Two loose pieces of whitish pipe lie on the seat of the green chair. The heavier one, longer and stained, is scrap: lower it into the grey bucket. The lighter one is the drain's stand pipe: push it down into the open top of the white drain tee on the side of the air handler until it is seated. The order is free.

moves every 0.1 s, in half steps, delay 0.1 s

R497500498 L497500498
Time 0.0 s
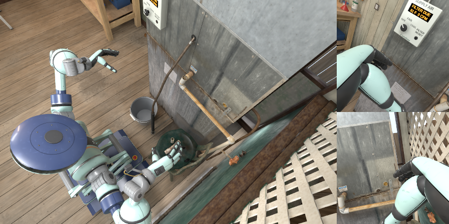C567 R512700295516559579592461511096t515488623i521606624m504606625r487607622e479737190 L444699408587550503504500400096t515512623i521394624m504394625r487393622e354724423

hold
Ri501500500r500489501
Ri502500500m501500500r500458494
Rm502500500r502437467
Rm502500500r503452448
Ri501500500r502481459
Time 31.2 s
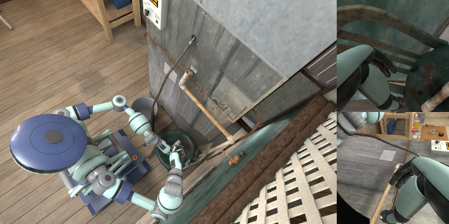C567 R539744295570557543448500585055t515512624i524582625m506582625r490540566e509786223 L526836324541585533437500578052t515487625i524420626m506420625r490460566e434785384

R497538498e503542507 L497538500e501542498
R497542498e504546508 L498540499e501546498
R498544499e503548510 L498542499e500548497
R498540499e503544510 L497540498e500546497
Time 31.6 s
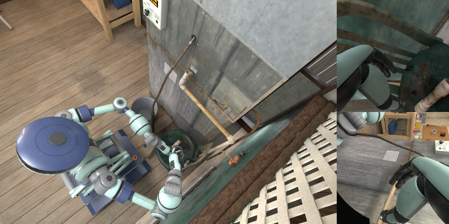C567 R539752295570557543448501585055t515512624i524582625m506582625r490540566e509794223 L526845324541585533437500578052t515487625i524420626m506420625r490460566e434794384

R497536498e504540508 L497538498e501542498
R497540498e504544508 L497540498e501544498
R498544499e501548508 L498542499e500548497
R498538499e503542510 L498538499e500544497
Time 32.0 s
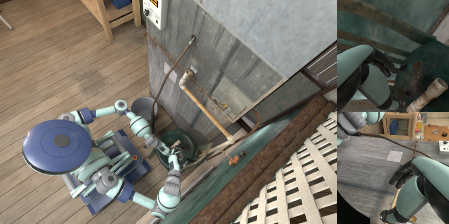C567 R539761295570557543448501585055t515512624i524582625m506582625r490540566e509803223 L526854324541585533437500578052t515487625i524420626m506420625r490460566e434803384

R497532498e504538508 L498534499e501540498
R497534498e504540508 L497534498e501540498
R500532497e506536509 L498530499e500538500
R500524497e505530511 L497524500e500534500
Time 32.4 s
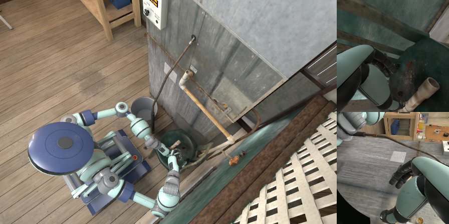C567 R539770295570557543448500585055t515512624i524582625m506582625r490540566e509811223 L526862324541585533437500578052t515487625i524420626m506420625r490460566e434811384

R497518498e503522510 L497518500e500526500
R497510498e503516507 L498508499e502512497
Le498510499
R498500499
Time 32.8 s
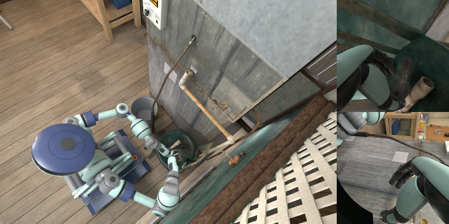C567 R539774295570557543448501585055t515512624i524582625m506582625r490540566e509816224 L526866324541585533437500578052t515487625i524420626m506420625r490460566e435816384

hold
hold
L497504498
L496520499
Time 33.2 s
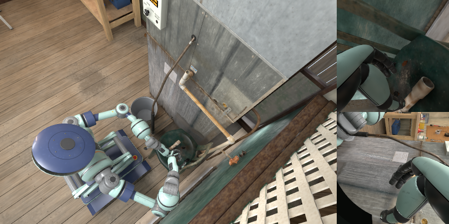C567 R539774295570557543448501585055t515512624i524582625m506582625r490540566e509816224 L526866324541585533437500578052t515487625i524420626m506420625r490460566e434816384

L493538500
L494554501e488554489
L496558502t500499500i500501500m500501500e487562483
L499556504502498501500e490546483
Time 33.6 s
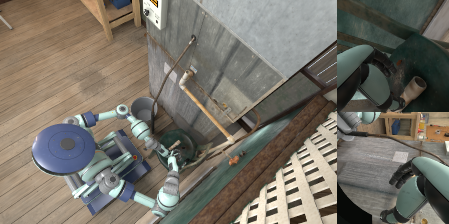C567 R539774295570557543448500585055t515512624i524582625m506582625r490540566e509816224 L525873324541585533437500578052t515487625i524420626m506420625r490460566e433822383

L502544504i500501500e496526485
L503536502i500501500
L503526502
L502514501
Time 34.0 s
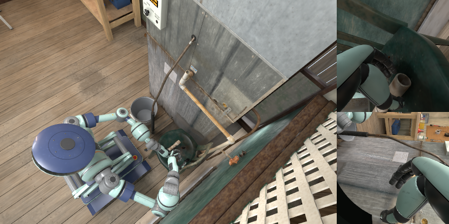C567 R539774295570557543448500585055t515512624i524582625m506582625r490540566e509816224 L526884325540585534436499577050t515486625i524421626m506420625r490460566e432829381

hold
hold
Lt500498500i500502500m500502500
Lt500495500i500505500m500505500
Li500505500m500505500
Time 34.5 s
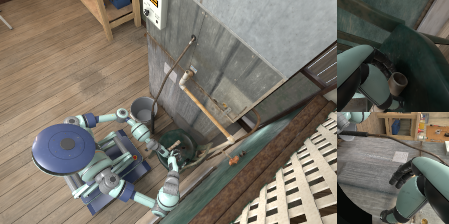C567 R539774295570557543448500585055t515512624i524582625m506582625r490540566e509816224 L526886325541585534436499577048t515485625i524422626m506422625r490460566e431830380

Lt500495500i500505500m500505500
Lt500495500i500506500m500505500
Li500506500m500505500
Lt500495500i500506500m500505500
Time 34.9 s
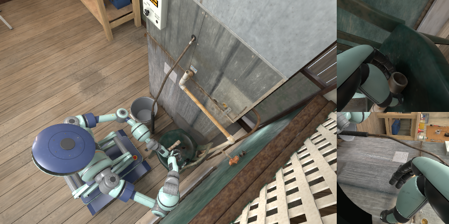C567 R539774295570557543448500585055t515512624i524582625m506582625r490540566e509816224 L526886325540585534436499577034t515478625i524430626m506429625r490460566e431830380

Lt500495500i500506500m500505500
Lt500500499i500501500m500505500
Lt500492498i500504499m500502499r500500499
Lt501480495i499509497m500506497r500500497
